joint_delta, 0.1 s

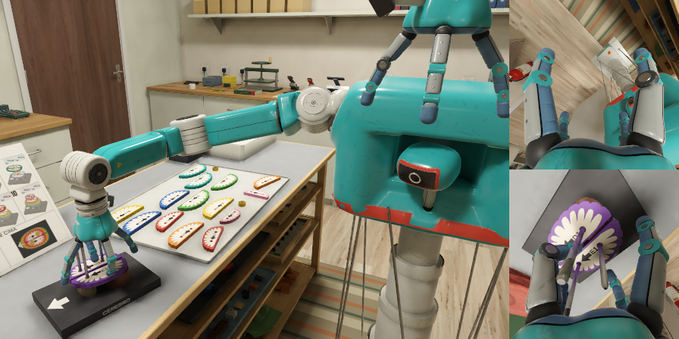R joints 33 72 -26 69 -104 90 104, 445 -597 89, -1 -1 -100, 29 96 -1, 51, tips 0 -31 122, 76 0 122, 0 34 123, -75 0 122. L joints 123 19 -62 54 -69 114 -20, 418 -19 477, 0 0 -100, 0 -100 0, 126, tips 0 73 123, 73 0 123, 0 -73 123, -73 0 123. Torso joints 435. Base. Camera 895 -16 550, -84 -41 -35, -44 90 1

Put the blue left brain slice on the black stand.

R518523508515516532507501t500500500i504500498m500500500r496500498 B500500500
